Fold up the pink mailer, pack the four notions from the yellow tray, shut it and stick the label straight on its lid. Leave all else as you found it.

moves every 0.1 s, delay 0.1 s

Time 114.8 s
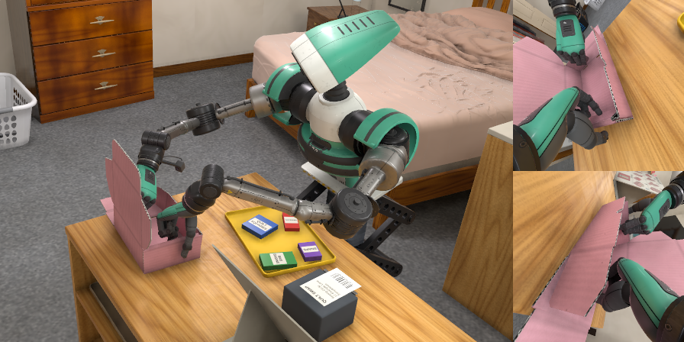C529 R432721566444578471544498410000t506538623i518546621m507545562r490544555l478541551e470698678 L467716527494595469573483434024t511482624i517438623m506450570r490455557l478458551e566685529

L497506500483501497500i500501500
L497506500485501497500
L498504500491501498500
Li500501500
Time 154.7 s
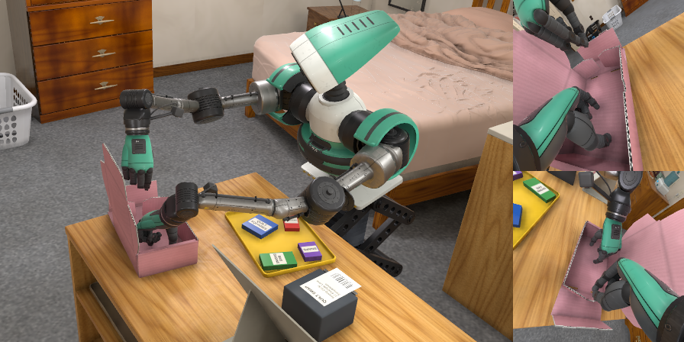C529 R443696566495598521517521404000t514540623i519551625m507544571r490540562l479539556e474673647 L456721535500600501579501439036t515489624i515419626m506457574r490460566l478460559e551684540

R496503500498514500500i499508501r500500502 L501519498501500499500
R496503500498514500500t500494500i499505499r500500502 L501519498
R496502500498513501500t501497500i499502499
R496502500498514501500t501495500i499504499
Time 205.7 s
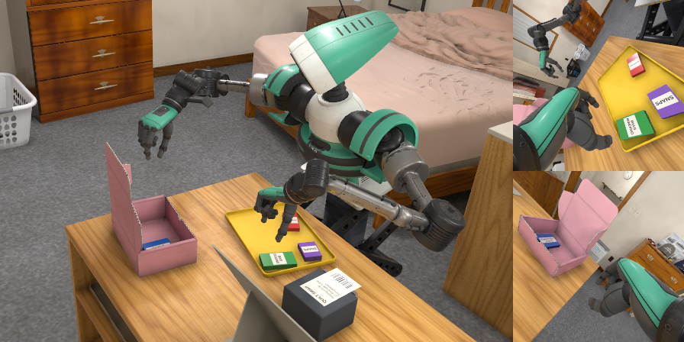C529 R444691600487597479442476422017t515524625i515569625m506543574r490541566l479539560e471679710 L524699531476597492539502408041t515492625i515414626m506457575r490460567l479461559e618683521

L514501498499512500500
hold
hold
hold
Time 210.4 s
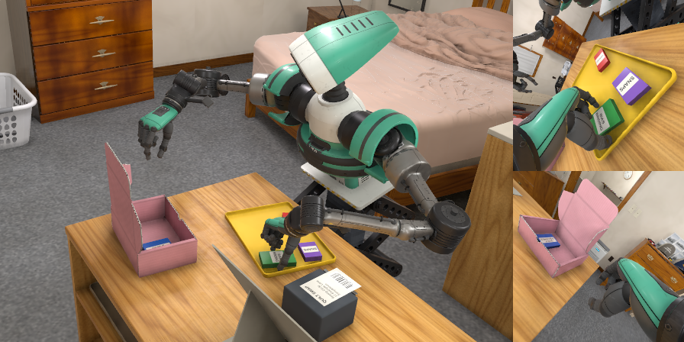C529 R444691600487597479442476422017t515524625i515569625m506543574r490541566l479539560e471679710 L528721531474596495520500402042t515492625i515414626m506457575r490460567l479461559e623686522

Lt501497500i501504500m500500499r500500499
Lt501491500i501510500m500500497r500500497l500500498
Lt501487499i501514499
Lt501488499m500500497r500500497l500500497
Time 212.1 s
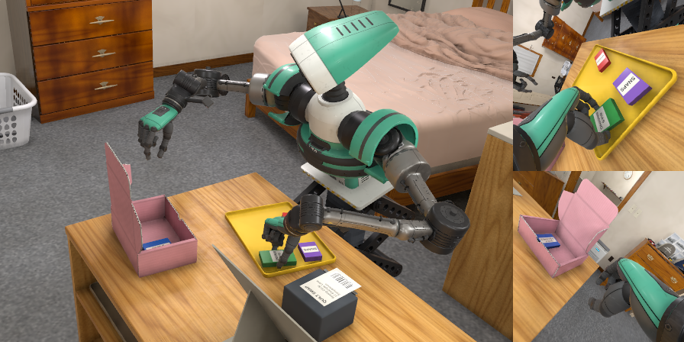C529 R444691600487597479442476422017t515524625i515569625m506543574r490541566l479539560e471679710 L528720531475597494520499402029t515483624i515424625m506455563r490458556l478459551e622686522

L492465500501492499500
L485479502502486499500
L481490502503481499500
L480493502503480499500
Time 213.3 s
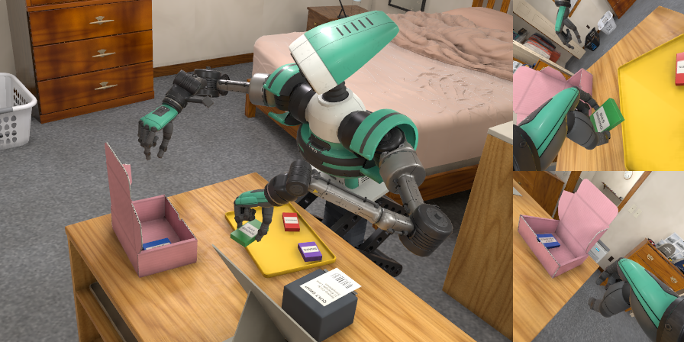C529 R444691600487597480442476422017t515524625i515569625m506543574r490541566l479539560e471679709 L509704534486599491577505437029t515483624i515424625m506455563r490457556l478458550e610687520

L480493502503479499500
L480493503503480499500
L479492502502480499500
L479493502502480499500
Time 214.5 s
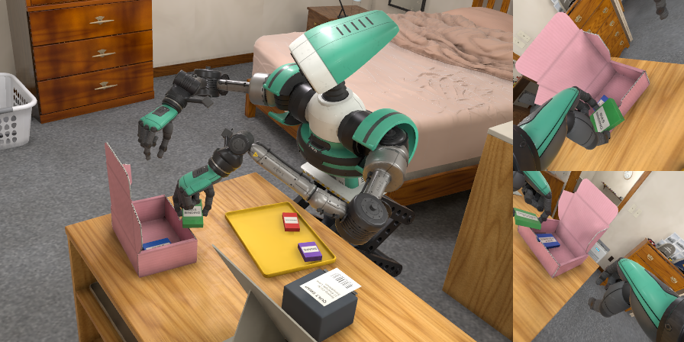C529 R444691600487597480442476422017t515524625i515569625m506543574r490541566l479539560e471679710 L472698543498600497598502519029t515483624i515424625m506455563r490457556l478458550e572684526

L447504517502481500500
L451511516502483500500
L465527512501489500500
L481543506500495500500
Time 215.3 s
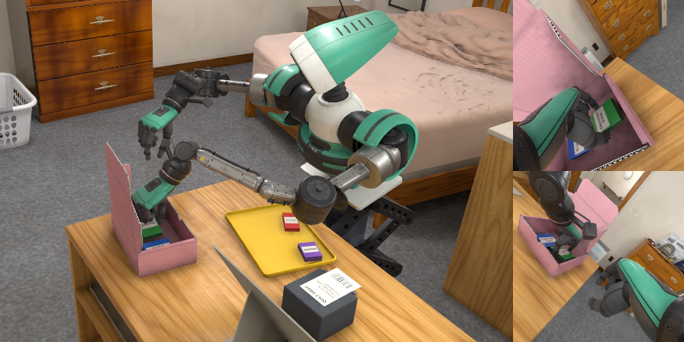C529 R444691600487597480442476422017t515524625i515569625m506543574r490541566l479539560e471679709 L445717552501600501588499548029t515483624i515424625m506455563r490457556l478458550e549686543

Li499499500
L501500500t501501500i500498500
Lt500502500
Lt500504500i500497500
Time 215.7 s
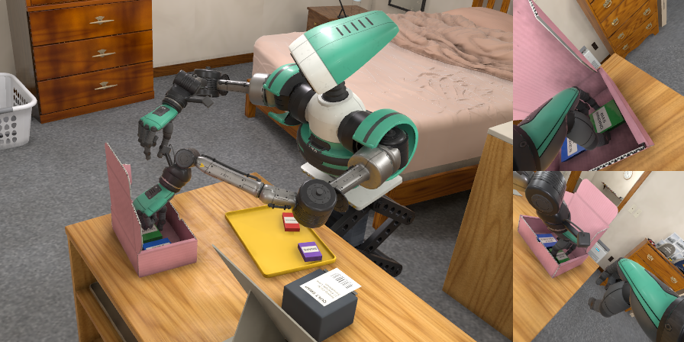C529 R444691600487597479442476422017t515524625i515569625m506543574r490541566l479539560e471679710 L445721552500600501588499548032t515485624i515422626m506455563r490457556l478458550e549688543

Lt500509500i500491500m500501505r500502504l500502504
Lt500507500m500500506r500501503l500501503
Lm500500506r500502507l501502505
Lm500500506r500501504l501501502
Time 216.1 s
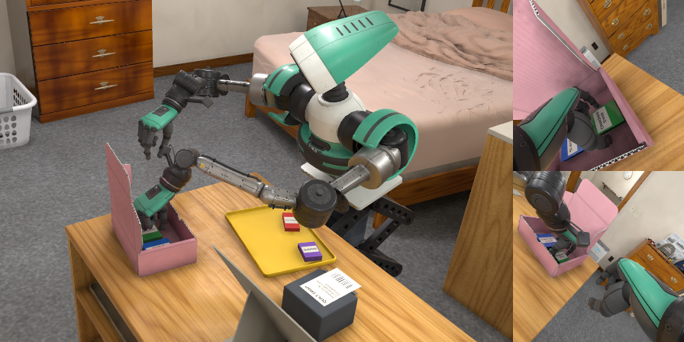C529 R444691600487597479442476422017t515524625i515569625m506543574r490541566l479539560e471679710 L445721552500600501588499548043t515493624i515414626m506456567r490458559l478459553e549688543

Lm500501505r500500504l500500502
Lr500500502l500500502
Lr500500502
Lm500500501r500500502l500500502
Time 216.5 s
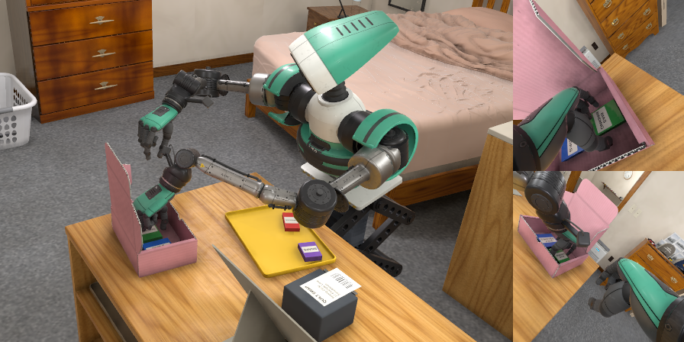C529 R444691600487597479442476422017t515524625i515569625m506543574r490541566l479539560e471679710 L445721552500600501588499548045t515494624i515413625m506457574r490459564l478460557e549688543

Lr500500502l500500502
Lr500501501
L500499500r500501501
L500484500e499490498
L500462500t500501500i500499500e496480499
L503449500500501501500t500503500i500497500e496475498
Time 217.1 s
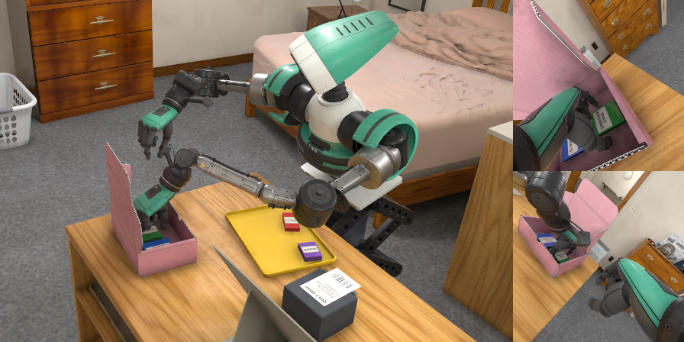C529 R444691600487597480442476422017t515524625i515569625m506543574r490541566l479539560e471679710 L445719552500600501588499548045t515494624i515413625m506457574r490460566l478460559e549687543

L506450500500503500500l501501501
L517465496500508500500
L529483493500514500500
L539496490500518500500
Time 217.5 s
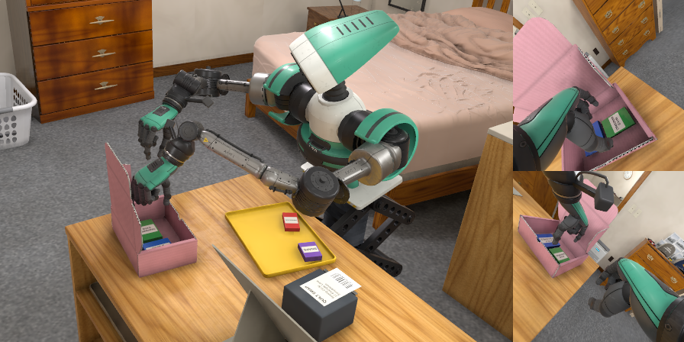C529 R444691600487597479442476422017t515524625i515569625m506543574r490541566l479539560e471679710 L448700552500600501590500543048t515497624i515410625m506457574r490460566l479461560e549679541

L542499490500520500500
L542498490500520499500
L541498491500520499500
L540498491501520499500
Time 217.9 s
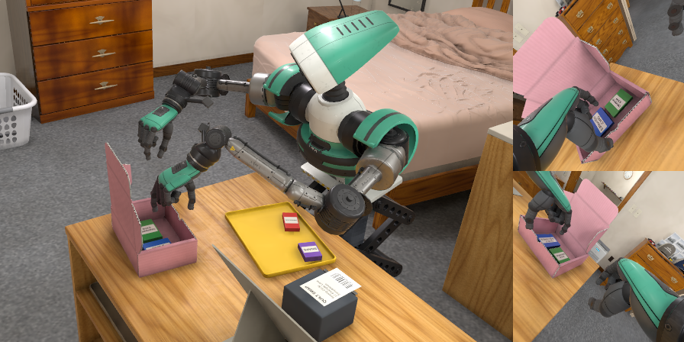C529 R444691600487597479442476422017t515524625i515569625m506543574r490541566l479539560e471679710 L464699547499600500598501518049t515497624i515410625m506457574r490460566l479461560e564684530

L541499491501520499500
L541499490501520499500e538503487
L541499491500520500500
L540499493500520500500
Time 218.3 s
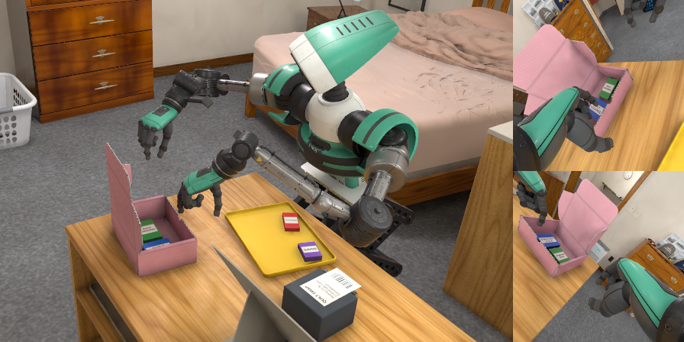C529 R444691600487597479442476422017t515524625i515569625m506543574r490541566l479539560e471679710 L480698543500600500600500491049t515497624i515410625m506457574r490460566l479461560e579686523

L539501497501520499500
L538501499501520499500
L538501501501520499500
L539502501500520499500
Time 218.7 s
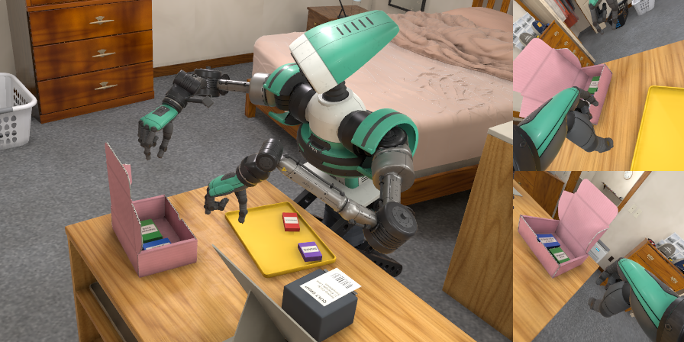C529 R444691600487597479442476422017t515524625i515569625m506543574r490541566l479539560e471679710 L496698541500600500593500464049t515497624i515410625m506457574r490460566l479461560e592687520

L538502501500520499500
L538502500501520499500
L538501500501520499500
L538502501501520499500
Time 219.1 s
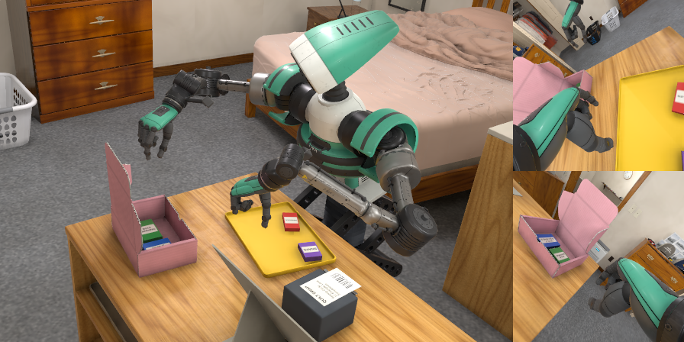C529 R444691600487597479442476422017t515524625i515569625m506543574r490541566l479539560e471679710 L511698540500600500580500440049t515497624i515410625m506457574r490460566l479461560e603687520

L538502501500520499500
L538502501500520499500
L538501501501520499500e525491503
L538501501501520499500
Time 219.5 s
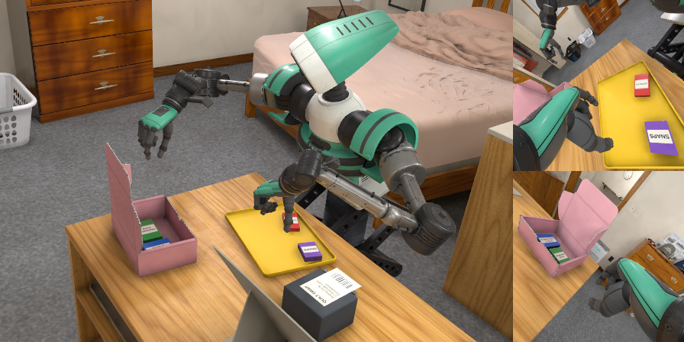C529 R444691600487597479442476422017t515524625i515569625m506543574r490541566l479539560e471679710 L527699540500600499560499420049t515497624i515410625m506457574r490460566l479461560e614686520

L538501500501520499500
L538502500500520499500
L538502501500520499500
L528501501501515499500
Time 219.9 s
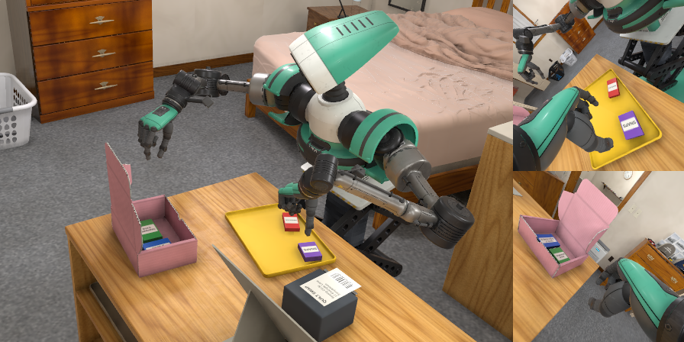C529 R444691600487597479442476422017t515524625i515569625m506543574r490541566l479539560e471679710 L542699540500600500536500407049t515497624i515410625m506457574r490460566l479461560e624681522

hold
L503501500
hold
hold
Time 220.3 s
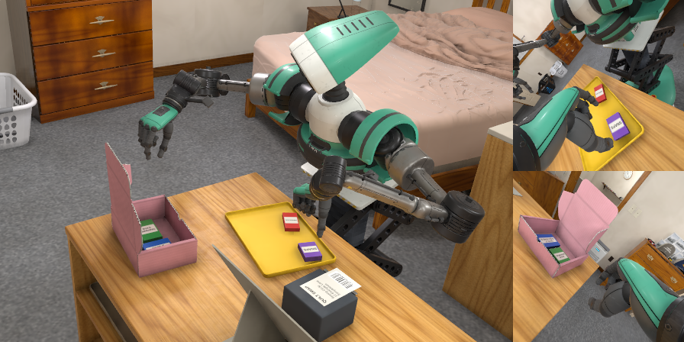C529 R444691600487597479442476422017t515524625i515569625m506543574r490541566l479539560e471679710 L549700540500600500523500403049t515497624i515410625m506457574r490460566l479461560e628679523

hold
L499520501500499500500t500497500i500503500
L498540501t500495500i500504500m500500499r500500499l500500499
L499544501500499500500t500498500i500501500m500499500r500500499
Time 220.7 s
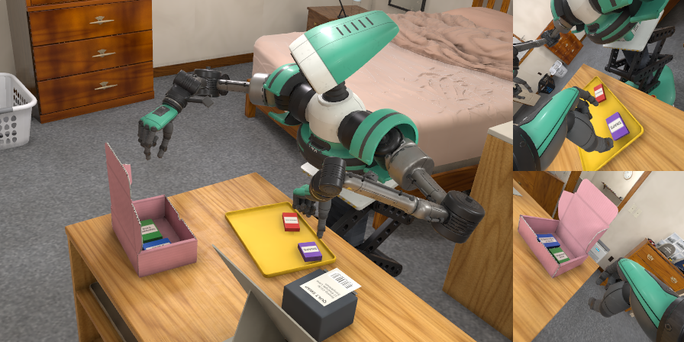C529 R444691600487597479442476422017t515524625i515569625m506543574r490541566l479539560e471679710 L549702540501600500524500403048t515496624i515410625m506457574r490460566l479461560e629678524

L500535501t500496500i500503500
L500525501t500501500i500500499m500500501r500500501
L500518500t500501500i500500499r500500501l500500501
L500510500i500499500
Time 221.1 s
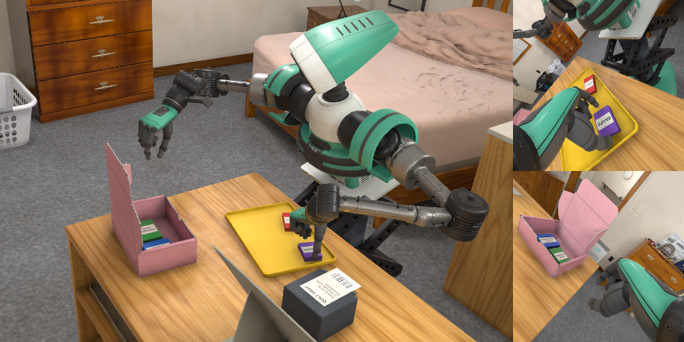C529 R444691600487597479442476422017t515524625i515569625m506543574r490541566l479539560e471679710 L549718540501600500524500403043t515492624i515414625m506456574r490460566l479461559e632678525

hold
hold
Lt500498500i500504500
Lt500492500i500510500
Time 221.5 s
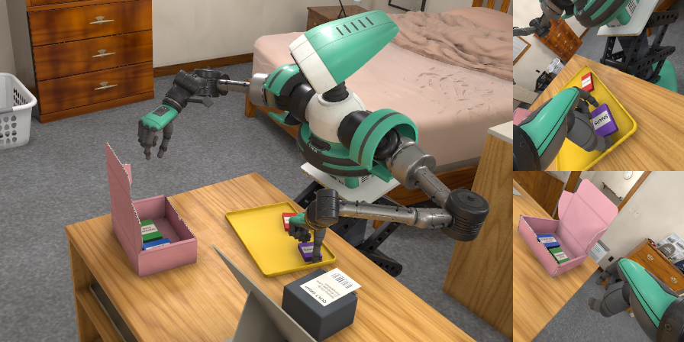C529 R444691600487597479442476422017t515524625i515569625m506543574r490541566l479539560e471679710 L549720540501600500524500403044t515493624i515413625m506456575r490460567l479461560e633678525

Lt500498500i500503500
Lt500495500i500505500m500500499r500500499l500500499
Lt501490500i501509500m500500497r500500497l501500497
Lt501485499i501514499
Lm500500497r500500497l501499497
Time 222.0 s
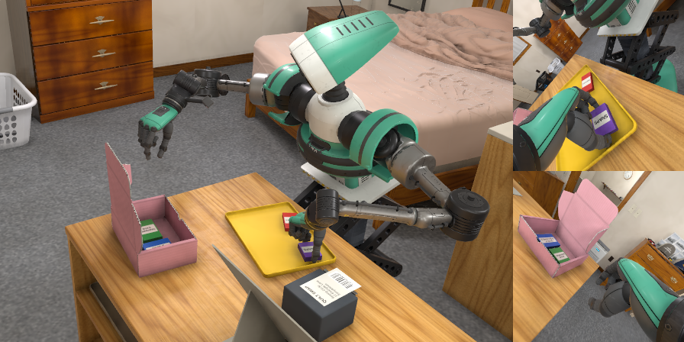C529 R444691600487597479442476422017t515524625i515569625m506543574r490541566l479539560e471679710 L549720540501600500524500403037t515490624i515419625m506456574r490460565l479461559e633678525

L500500500t500484498i501515498m500500497r500500497l501499497
Lm500500497r500500497
Lt501485498m500500497r500500497l500500498
Lm500500497r500500497l500500498
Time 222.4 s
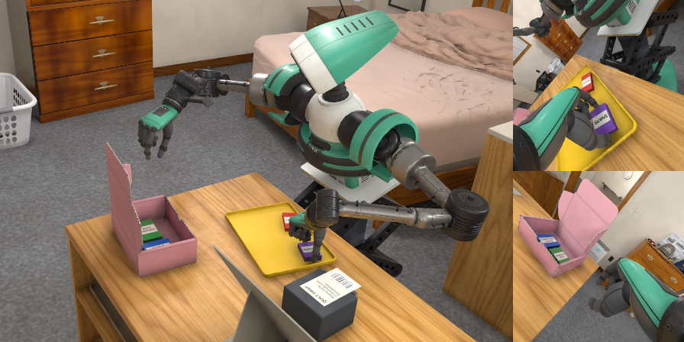C529 R444691600487597479442476422017t515524625i515569625m506543574r490541566l479539560e471679710 L549720540501600500524500403036t515489624i515419625m506456569r490460561l479460555e633678525

L500496500
L499480500500499500500m500500497r500499498l500499498
L495465500500497500500
L485468500499491500500m500500497r500499498
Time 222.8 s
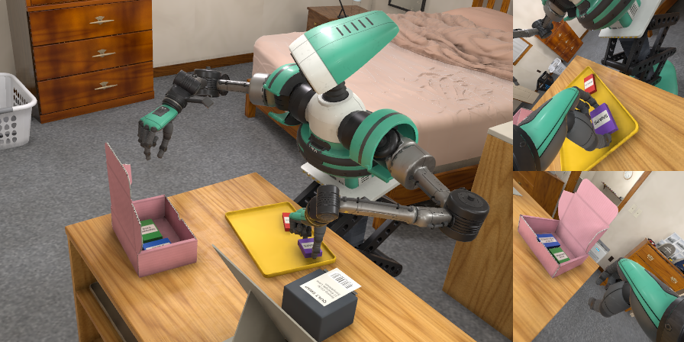C529 R444691600487597480442476422017t515524625i515569625m506543574r490541566l479539560e471679710 L549715540501600500525500403036t515489624i515419625m507456566r491460558l479460552e632678525

L475482500500484500500
L469492500500481500500m500499498r499499499l500499499e483510494
L468494499500480500500
L468493499500480500500
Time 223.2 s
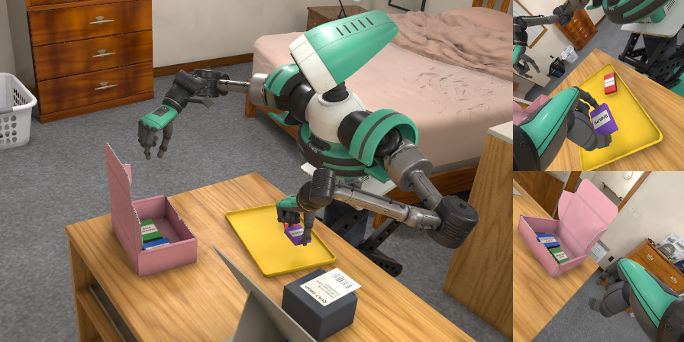C529 R444691600487597480442476422017t515524625i515569625m506543574r490541566l479539560e471679710 L538708541501600500545500411036t515489624i515419625m507456563r490459557l478459551e626682523

L468493500500480500500r500498499
L468493500499480501500
L467493499499480501500
L468493499500480501500
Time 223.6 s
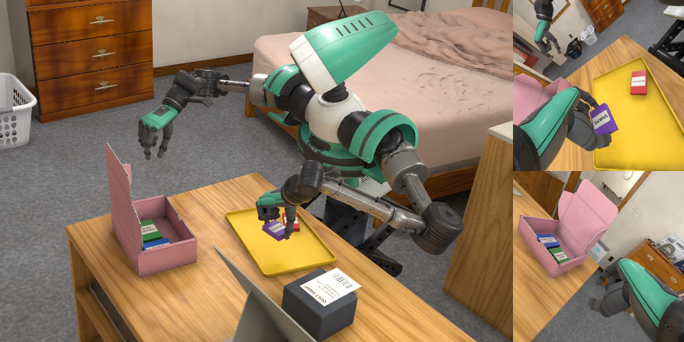C529 R444691600487597479442476422017t515524625i515569625m506543574r490541566l479539560e471679709 L525705541501600500568499427037t515489624i515419625m507455563r490457556l478458551e618686521

L468493499500480500500
L468493500499480500500
L467493500499480501500
L468493500499480501500
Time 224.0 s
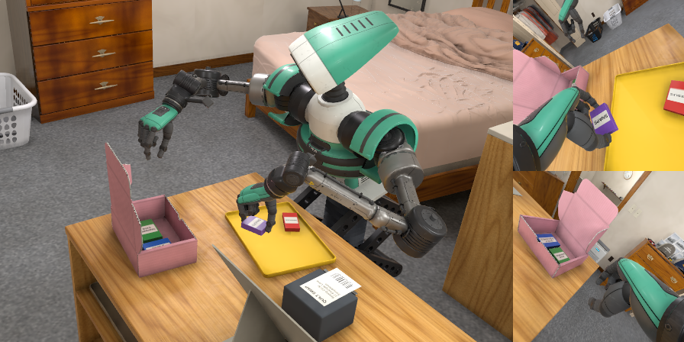C529 R444691600487597480442476422017t515524625i515569625m506543574r490541566l479539560e471679709 L512702541501600501586499448037t515489624i515419625m507455563r490457556l478458551e608688520

L468493499500480501500
L468493499500480501500
L468494499499480500500
L468493500499480500500
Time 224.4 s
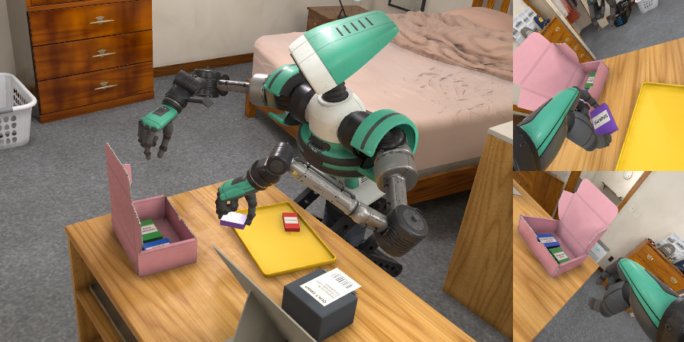C529 R444691600487597480442476422017t515524625i515569625m506543574r490541566l479539560e471679709 L499700541501600501597500474037t515489624i515419625m507455563r490457556l478458551e597688520

L467493499499480501500
L466496495499480501500
L464499492499480500500
L463501490500480500500e469492508
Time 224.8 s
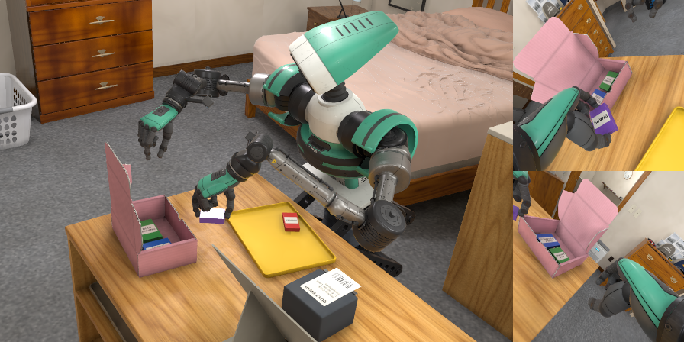C529 R444691600487597480442476422017t515524625i515569625m506543574r490541566l479539560e471679709 L485698540500600501600500502037t515489624i515419625m507455563r490457556l478458551e584687522

L463501489499480500500
L463501489499480501500
L463502490499480501500
L463503490499481501500
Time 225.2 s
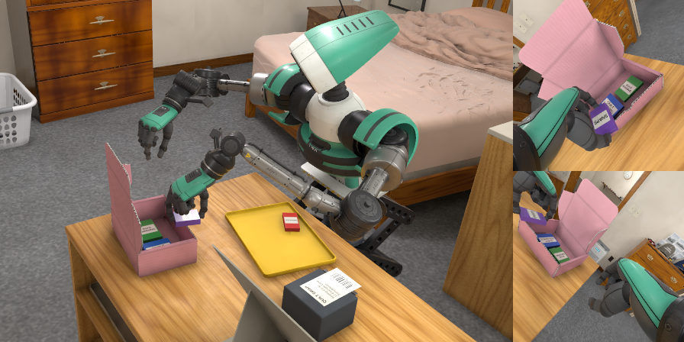C529 R444691600487597480442476422017t515524625i515569625m506543574r490541566l479539560e471679710 L470698536500600502596499529037t515489624i515419625m507455563r490457556l478458551e571684526

L465507490499483500500
L474524492499489500500
L484541495
L494546497
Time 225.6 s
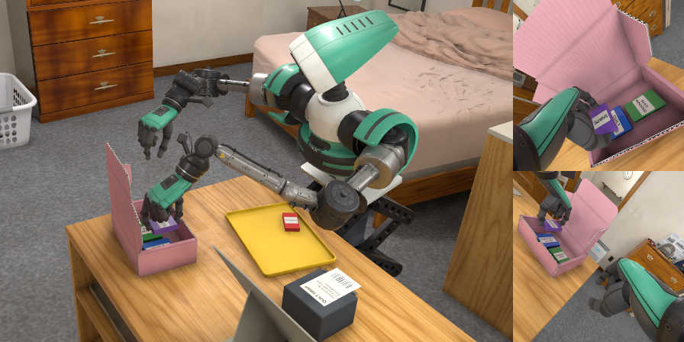C529 R444691600487597479442476422017t515524625i515569625m506543574r490541566l479539560e471679710 L457704533501600501588499547037t515489624i515419625m507455563r490457556l478458551e559682533

L499537498t500489499i501511499e506515499
L501521499t500496500i500504500
Lt500501500i500499500
Lt500501500i500499500
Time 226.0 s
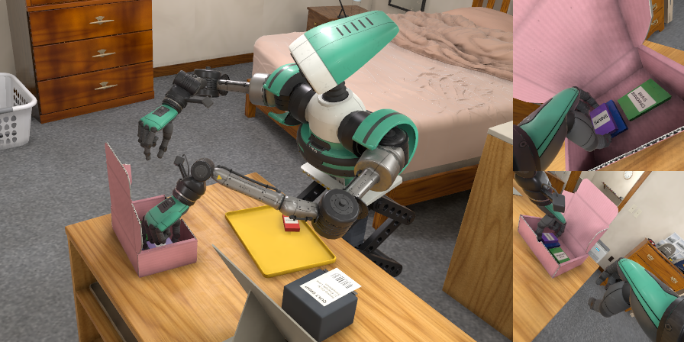C529 R444691600487597479442476422017t515524625i515569625m506543574r490541566l479539560e471679710 L456717533500600501588500547038t515490624i515419625m507455563r490457556l478458551e560688533

L500500500500499500500t500502500i500498500
L500500500t500502500i500498500
Lt500505500i500494500m500500502r500501501l500501501
Lt500507500i500492500m500501506r500501502
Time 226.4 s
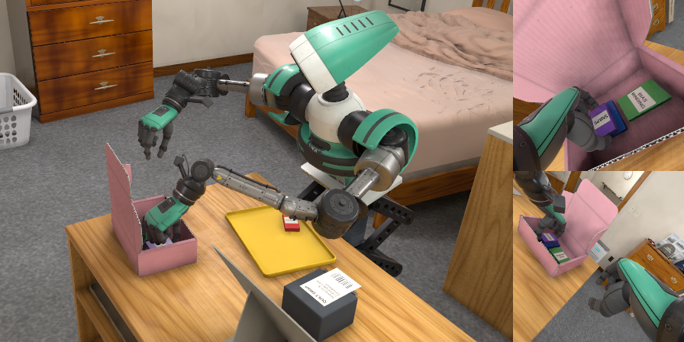C529 R444691600487597479442476422017t515524625i515569625m506543574r490541566l479539560e471679710 L456717533500600501588500548042t515492624i515416625m507455563r490457556l478458551e560688533

Lm500502507r500502506l500502505
Lm500501507r500501504l500501504
Lt500501500m500500506l501502504
Lr500502503l501501503
